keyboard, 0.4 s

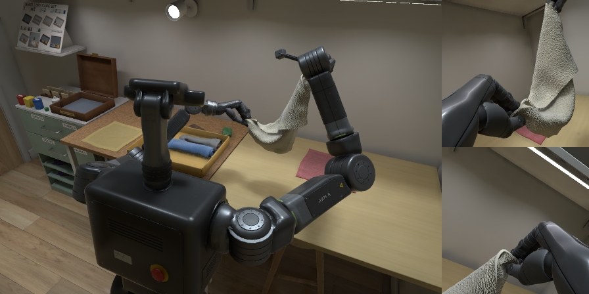R 299 350 980, 11 83 55, 45 -53 72, 0, tips 14 36 125, 20 51 126, 4 49 127, -13 47 122, -28 49 109. L 103 560 1063, 70 67 -23, -69 57 -44, 0, tips 16 -37 125, 21 -51 126, 4 -49 124, -12 -47 122, -28 -49 109. Base. Camera 1602, 0 54 84, 100 1 0

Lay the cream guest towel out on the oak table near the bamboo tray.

L> d5 f7 s2 k1 e1 z24 thumb -2 39 8 index 1 -35 6 middle -1 -30 3 ring -2 -30 1 little -1 -29 2
